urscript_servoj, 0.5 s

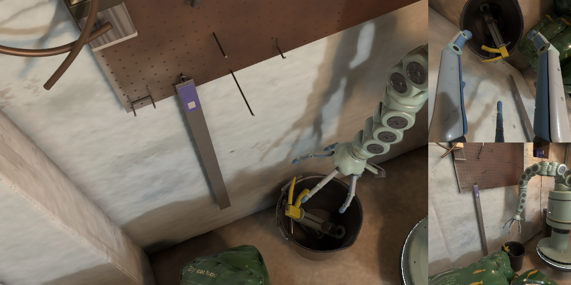R joints -12 27 22 24 -42 -6 -24, 518 -6 498, 35 14 -93, 77 52 37, 182, tips 0 -101 191, 96 -31 192, 59 81 192, -59 81 191, -95 -31 192. Torso joints 22. Camera 414 569 1821, 31 -38 -87, -90 -42 -14
servoj([-0.2024, 0.4677, 0.3873, 0.4239, -0.7330, -0.0999, -0.4196])
rq_move(0)
set_thumb([0.000, -0.101, 0.191])
set_index([0.096, -0.031, 0.192])
set_middle([0.059, 0.081, 0.192])
set_ring([-0.059, 0.081, 0.191])
set_little([-0.095, -0.031, 0.192])
set_torso([0.022])

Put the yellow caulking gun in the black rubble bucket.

halt
